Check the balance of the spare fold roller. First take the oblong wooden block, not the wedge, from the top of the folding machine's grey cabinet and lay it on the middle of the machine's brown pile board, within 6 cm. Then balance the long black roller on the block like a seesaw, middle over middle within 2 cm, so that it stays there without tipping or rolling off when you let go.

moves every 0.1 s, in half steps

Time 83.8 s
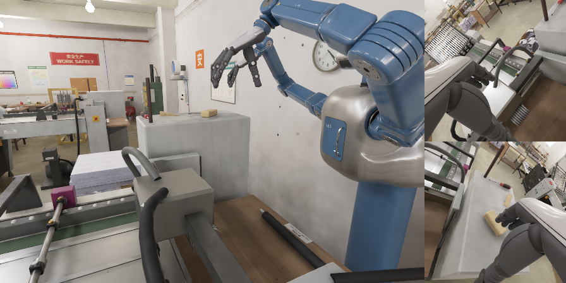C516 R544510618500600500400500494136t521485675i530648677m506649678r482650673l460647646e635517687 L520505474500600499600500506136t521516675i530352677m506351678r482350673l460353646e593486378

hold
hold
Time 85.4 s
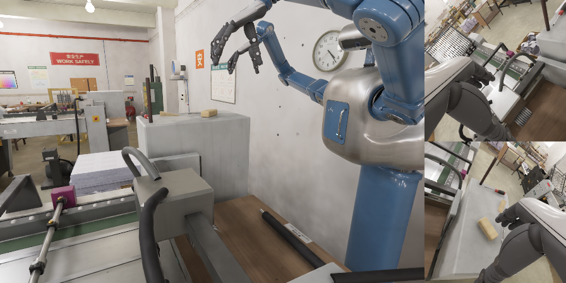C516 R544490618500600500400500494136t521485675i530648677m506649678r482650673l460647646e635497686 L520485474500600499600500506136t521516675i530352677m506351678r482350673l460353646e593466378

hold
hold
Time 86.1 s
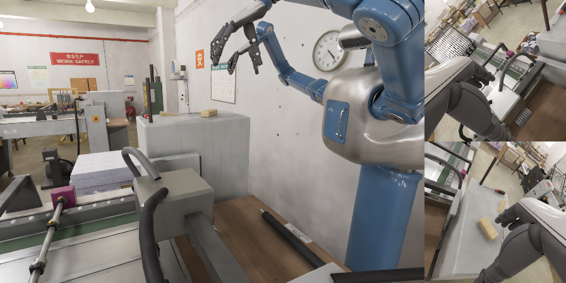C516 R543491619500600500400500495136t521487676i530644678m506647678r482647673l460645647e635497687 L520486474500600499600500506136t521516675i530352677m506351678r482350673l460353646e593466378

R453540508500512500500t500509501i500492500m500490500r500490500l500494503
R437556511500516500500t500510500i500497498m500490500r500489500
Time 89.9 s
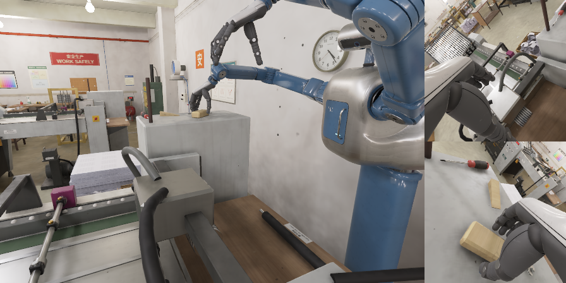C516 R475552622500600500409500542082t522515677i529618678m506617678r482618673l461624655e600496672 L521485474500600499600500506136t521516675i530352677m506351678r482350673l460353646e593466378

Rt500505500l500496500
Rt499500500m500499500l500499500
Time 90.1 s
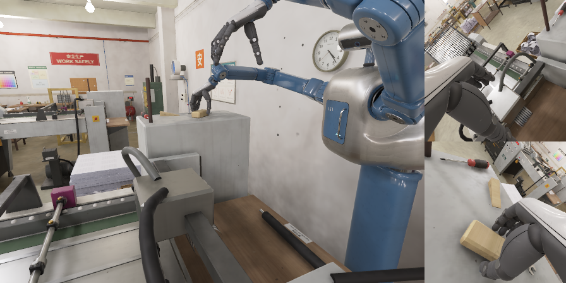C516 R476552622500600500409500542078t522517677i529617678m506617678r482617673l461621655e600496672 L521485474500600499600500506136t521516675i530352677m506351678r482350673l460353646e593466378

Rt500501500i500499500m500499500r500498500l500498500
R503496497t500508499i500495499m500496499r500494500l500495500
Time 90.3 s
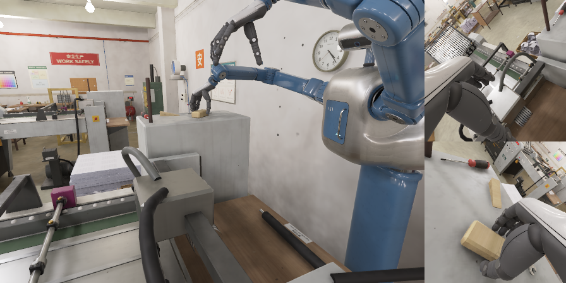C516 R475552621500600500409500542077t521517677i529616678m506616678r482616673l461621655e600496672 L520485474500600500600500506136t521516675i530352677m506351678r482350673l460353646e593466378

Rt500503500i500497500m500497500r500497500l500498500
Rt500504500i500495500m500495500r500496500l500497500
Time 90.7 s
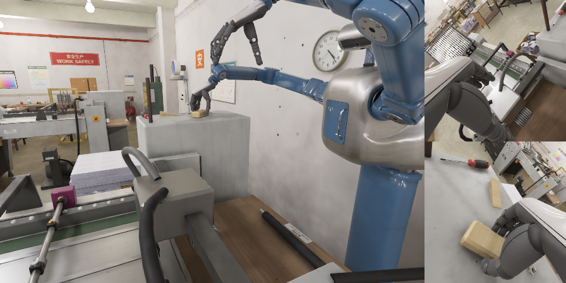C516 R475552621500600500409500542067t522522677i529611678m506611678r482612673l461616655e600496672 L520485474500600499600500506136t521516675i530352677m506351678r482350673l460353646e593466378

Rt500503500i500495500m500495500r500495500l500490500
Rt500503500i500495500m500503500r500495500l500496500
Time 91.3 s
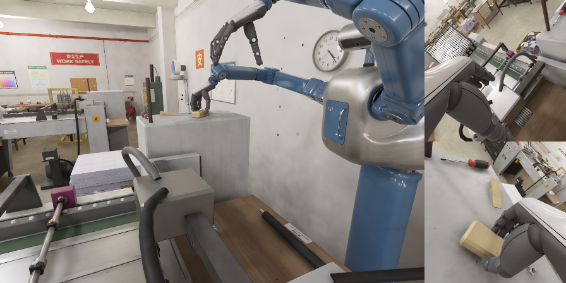C516 R475552621500600500409500542055t522528676i529605678m506605677r482604673l461605655e600496672 L520485474500600500600500506136t521516675i530352677m506351678r482350673l460353646e593466378

R504494499t500522496i500488498m500493499l500498500e490488491
R503480497l500497500e490488491
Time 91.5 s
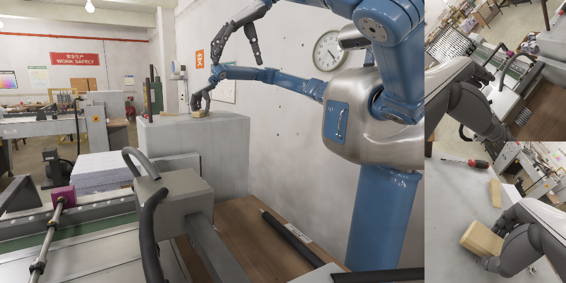C516 R475552621500600500409500542055t522529676i529605678m506604678r482604673l461604655e600495672 L520485474500600499600500506136t521516675i530352677m506351678r482350673l460353646e593466378

R503460497t500522495i500488498e489484488
R503438497e491482489
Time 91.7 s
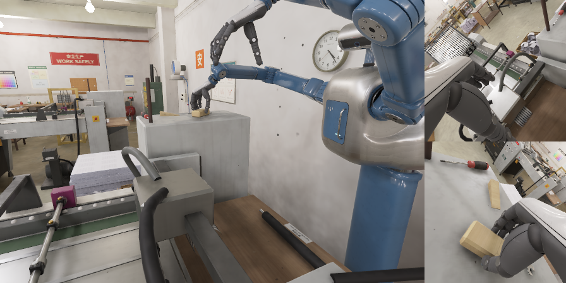C516 R475550621500600500409500542054t522529677i529604678m506604678r482604673l461602655e600494671 L520485474500600499600500506136t521516675i530352677m506351678r482350673l460353646e593466378

R503422497e490476486
R506428496e488478485
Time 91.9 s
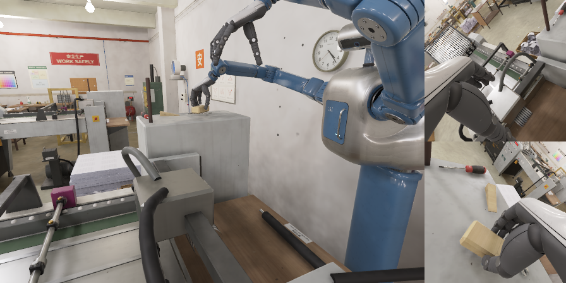C516 R475543622500600500409500542054t522529676i529605678m506604678r482604673l461602655e600492671 L520485474500600499600500506136t521516675i530352677m506351678r482350673l460353646e593466378

R506446496e488480485
R506472496
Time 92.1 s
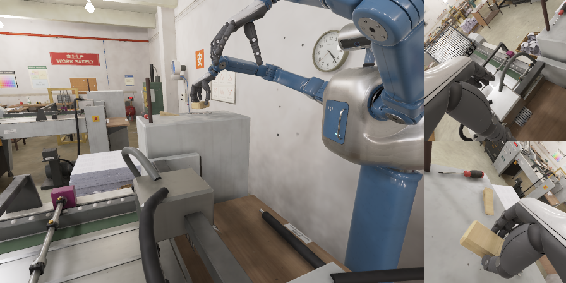C516 R475537621500600500409500543054t522529676i529605678m506604678r482604673l461602655e600490670 L520485474500600499600500506136t521516675i530352677m506351678r482350673l460353646e593466378

hold
R501496496
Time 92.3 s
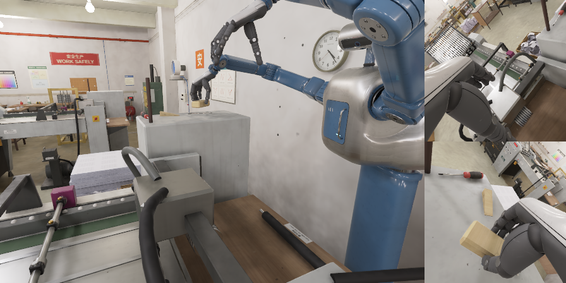C516 R476536621500600500409500542054t522529676i529605678m506604678r482604673l461602655e600490670 L521485474500600500600500506136t521516675i530352677m506351678r482350673l460353646e593466378

hold
hold
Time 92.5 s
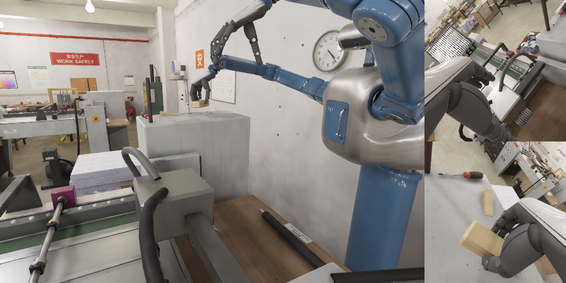C516 R475536621500600500409500542054t522529676i529605678m506604678r482604673l461602655e600490670 L520485474500600499600500506136t521516675i530352677m506351678r482350673l460353646e593466378

hold
hold
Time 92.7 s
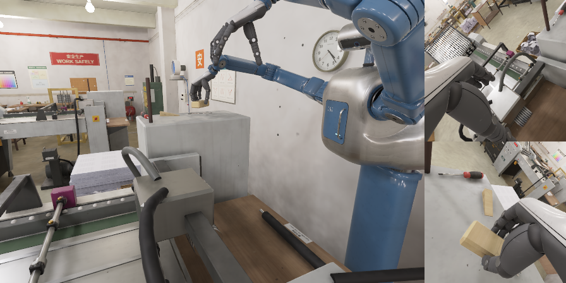C516 R475536621500600500409500542054t522529676i529605678m506604678r482604673l461602655e600490670 L520485474500600499600500506136t521516675i530352677m506351678r482350673l460353646e593466378

R509492497
R509492497
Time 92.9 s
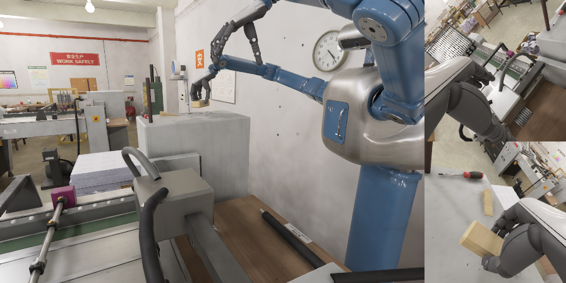C516 R476536621500600500409500542054t522529676i529605678m506604678r482604673l461602655e600490670 L520485474500600499600500506136t521516675i530352677m506351678r482350673l460353646e593466378

hold
hold
R504496495
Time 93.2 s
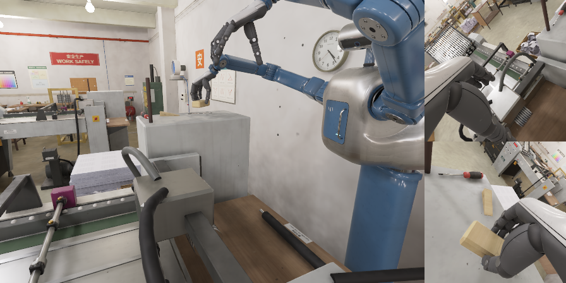C516 R476536621500600500409500542054t522529676i529605678m506604678r482604673l461602655e600490670 L520485474500600499600500506136t521516675i530352677m506351678r482350673l460353646e593466378

R510492482500498500500t499522496
R520488465500494500500
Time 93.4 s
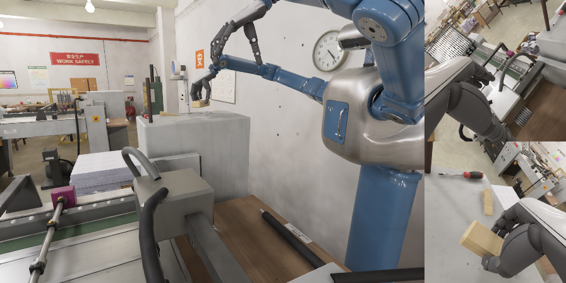C516 R476536621500600500409500542054t522529676i529605678m506604678r482604673l461602655e600490670 L520485474500600499600500506136t521516675i530352677m506351678r482350673l460353646e593466378

R532484441500490500500
R543482421500488500500
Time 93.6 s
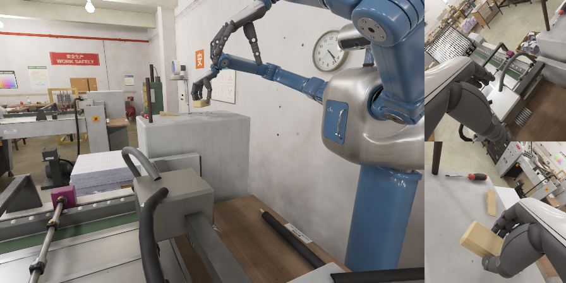C516 R479535616500600500408500539054t522529677i529605678m506604678r482604673l461602655e600489670 L520486474500600499600500506136t521516675i530352677m506351678r482350673l460353646e593466378

R548482404500484500500e486482485
R551486397500480500500e485480482
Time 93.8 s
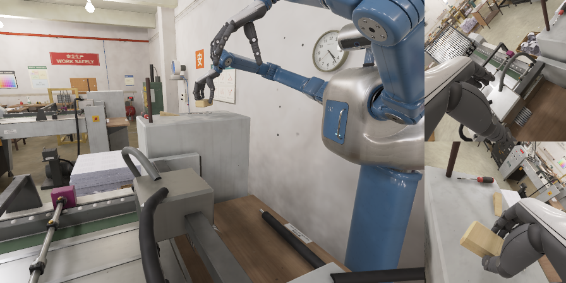C516 R483533607499600500406499535054t522529677i529604678m506604678r482604673l461602655e600488669 L520485474500600499600500506136t521516675i530352677m506351678r482350673l460353646e593466378

R552492393501478498500e481482481
R554500394501478498500e479488480
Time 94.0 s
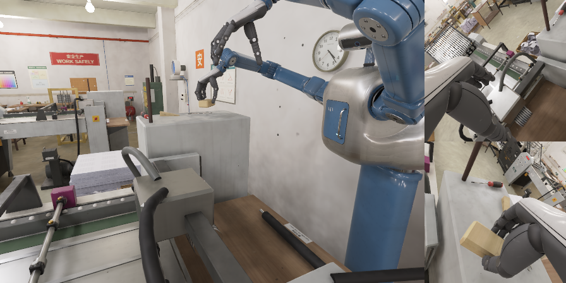C516 R487533599499600500404499529054t522529677i529604678m506604678r482604673l461602655e599486668 L521485474500600499600500506136t521516675i530352677m506351678r482350673l460353646e593466378

R551506395499478497500e477488480
R549514396498476499500e475492479
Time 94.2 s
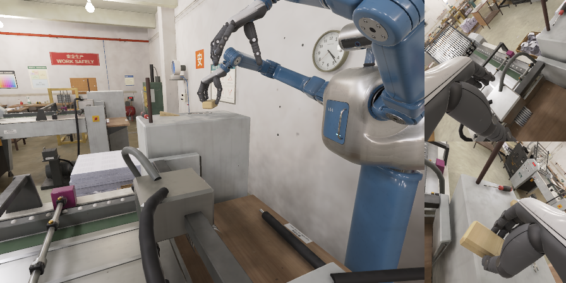C516 R493534586499600501402499520054t522529677i529604678m506604678r482604673l461602655e598485667 L520485474500600500600500506136t521516675i530352677m506351678r482350673l460353646e593466378

R549520396498474499500e471496478
R551528397499472497500e470496475
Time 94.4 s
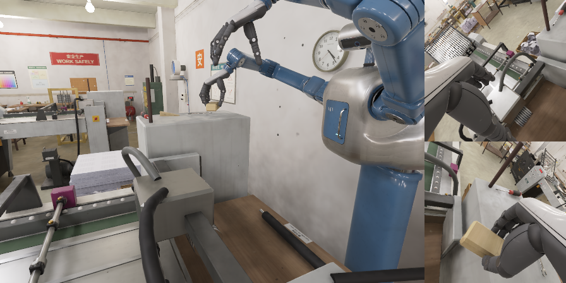C516 R498536576499600501401499512054t522529677i529604678m506604678r482604673l461602655e596484665 L520485474500600499600500506136t521516675i530352677m506351678r482350673l460353646e593466378

R550534399499472497500e466500474
R548538400498472499500e464502474
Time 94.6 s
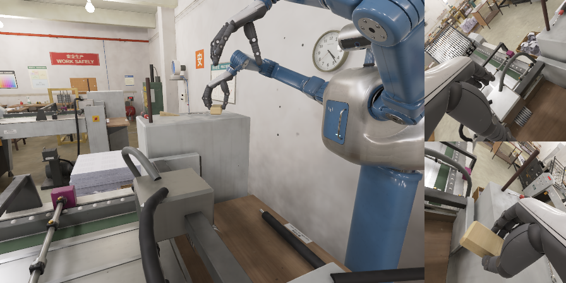C516 R503540566500600501400500502054t522529677i529604678m506604678r482604673l461602655e593484663 L520485474500600499600500506136t521516675i530352677m506351678r482350673l460353646e593466378

R545544401498470499500e461504470
R543550402498470499500e459508470
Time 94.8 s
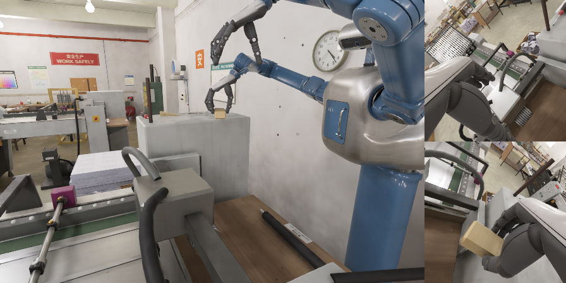C516 R507544556499600501400500492054t522529677i529604678m506604678r482604673l461602655e590484660 L520485474500600499600500506136t521516675i530352677m506351678r482350673l460353646e593466378

R541558406498470499500e456514467
R540562410498470499500e456516467
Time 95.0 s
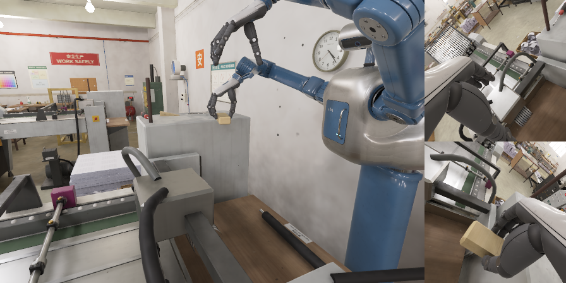C516 R511550547500600501402500482054t522529677i529604678m506604678r482604673l461602655e586484657 L520485473500600499600500506136t521516675i530352677m506351678r482350673l460353646e593466378

R539566414498468499500e455520464
R538568416498468499500e453526463
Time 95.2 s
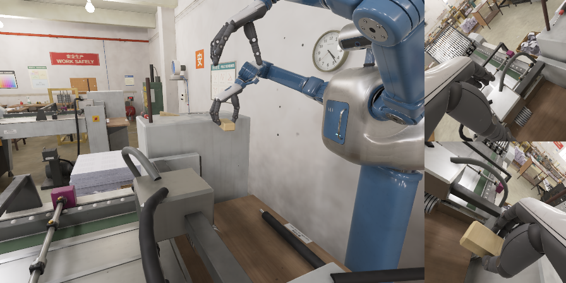C516 R515556539500600501404500471054t522529677i529604678m506604678r482604673l461602655e582486654 L520485473500600500600500506136t521516675i530352677m506351678r482350673l460353646e593466378

R538572418498468499500e451530463
R535576419498468499500e450534460
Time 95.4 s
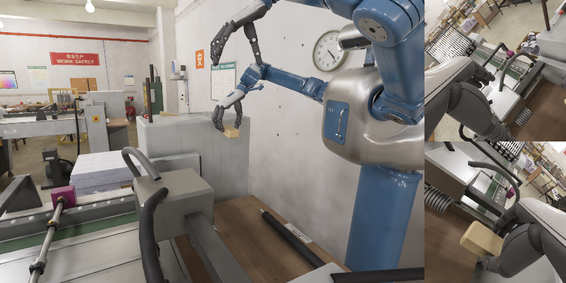C516 R518564530500600501408501461054t522529677i529604678m506604678r482604673l461602655e578488650 L520485473500600499600500506136t521516675i530352677m506351678r482350673l460353646e593466378

R532578422497468501500e451538458
R531582424497468501500e452546461
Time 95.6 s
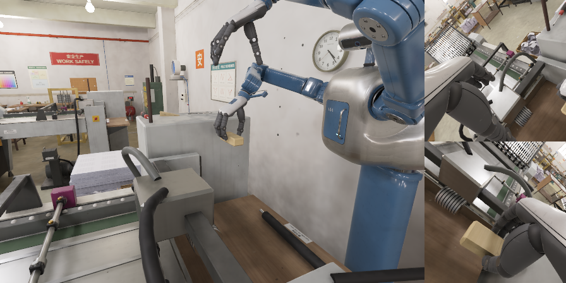C516 R521572523500600502413501451054t522529677i529604678m506604678r482604673l461602655e573491646 L520485473500600499600500506136t521516675i530352677m506351678r482350673l460353646e593466378

R532584428498468499500e453546457
R531588430498468499500e454550455
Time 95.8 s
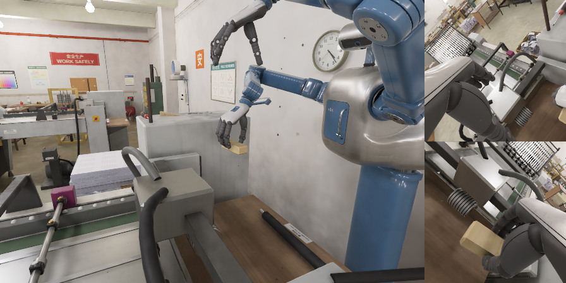C516 R525580515500600502419501441054t522529677i529604678m506604678r482604673l461602655e568495642 L520485473500600499600500506136t521516675i530352677m506351678r482350673l460353646e593466378

R528588433498468499500e455550451
R528590433497468501500e457554452
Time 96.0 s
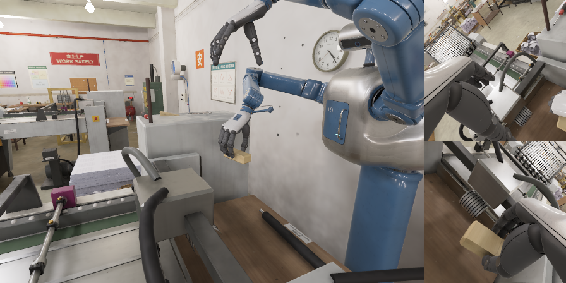C516 R527587510500600502424501435054t522529677i529604678m506604678r482604673l461602655e564499637 L520485473500600500600500506136t521516675i530352677m506351678r482350673l460353646e593466378

R525592437497468501500e459556451
R526596439497468501500e461562447
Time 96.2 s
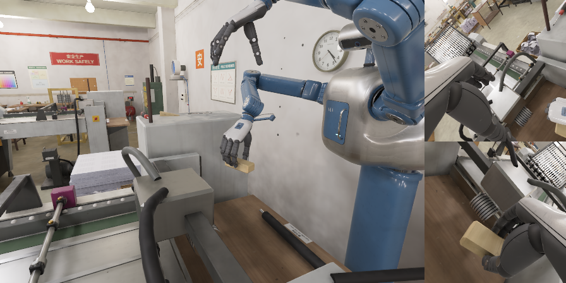C516 R530598502500600502434501425054t522529677i530604678m506604678r482604673l461602655e560504632 L520486473500600500600500506136t521516675i530352677m506351678r482350673l460353646e593466378

R524594440498468499500e464562450
R525598443496470499500e467562447
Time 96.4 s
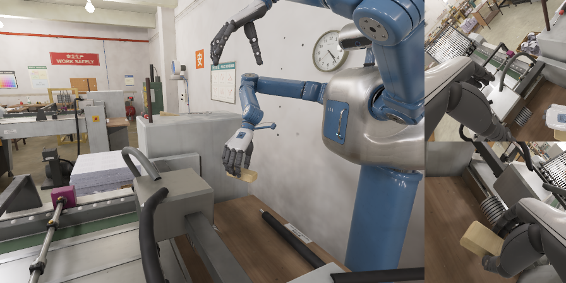C516 R532608496500600502443502418054t522529677i529604678m506604678r482604673l461602655e556509626 L520485473500600500600500506136t521516675i530352677m506351678r482350673l460353646e593466378

R523600444496470501500e470564444
R519600447497470501500e471556440
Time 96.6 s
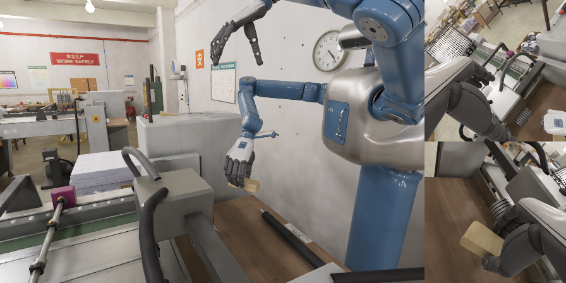C516 R534618490501600501452501412054t522529677i529604678m506604678r482604673l461602655e553515621 L520486473500600500600500506136t521516675i530352677m506351678r482350673l460353646e593466378

R519600449497470501500e473558434
R518600451497470501500t498522495m500493498e476552433
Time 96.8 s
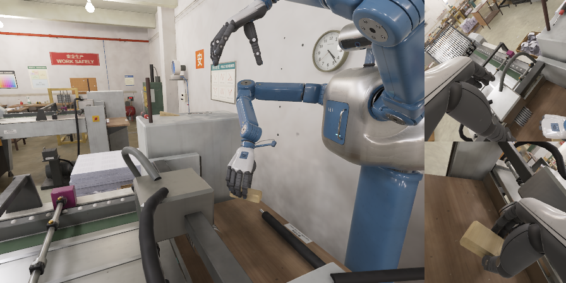C516 R536625486501600501460501409054t522529677i530604678m506604678r482604673l461602655e550520614 L520485473500600500600500506136t521516675i530352677m506351678r482350673l460353646e593466378

R519604454497470501500e479554430
R518604458497470501500e481550424
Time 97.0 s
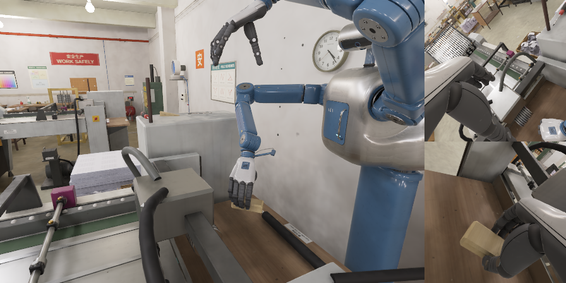C516 R538638480501600501472501404054t521529676i529604678m506604678r482604673l461602655e548525607 L520486473500600500600500506136t521516675i530352677m506351678r482350673l460353646e593466378

R518604459497472501500e483544418
R516610463497474501500e485540413
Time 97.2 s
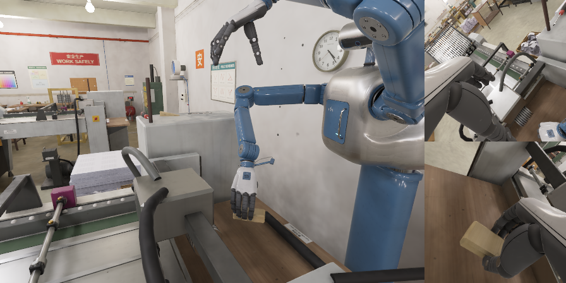C516 R539646476501600501480501402054t521529676i529604678m506604678r482604673l461602655e546529599 L520485473500600500600500506136t521516675i530352677m506351678r482350673l460353646e593466378

R513604468497478501500e489542412
R508600475499482502500e497556434
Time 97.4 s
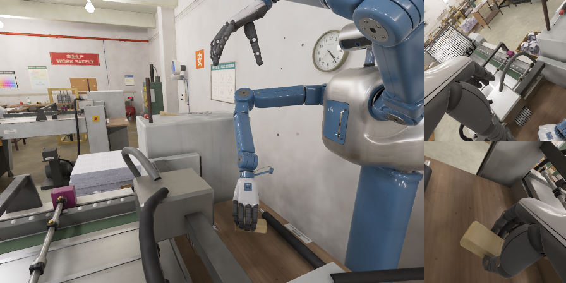C516 R541657473501600501489501401054t521529676i529604678m506604678r482604673l461602655e545532591 L520485473500600500600500506136t521516675i530352677m506351678r482350673l460353646e593466378

R506586487499488502500e505574466
R506570496497494501500e510576489
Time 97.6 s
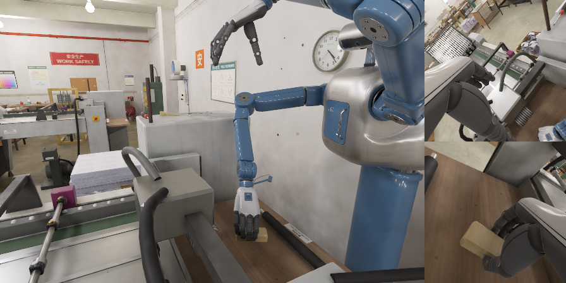C516 R541669470501600501495502400054t521529676i529604678m506604678r482604673l461602655e545539586 L520486473500600500600500506136t521516675i530352677m506351678r482350673l460353646e593466378

R504546501497498501500e511562499
R504532506t500522496e508542501
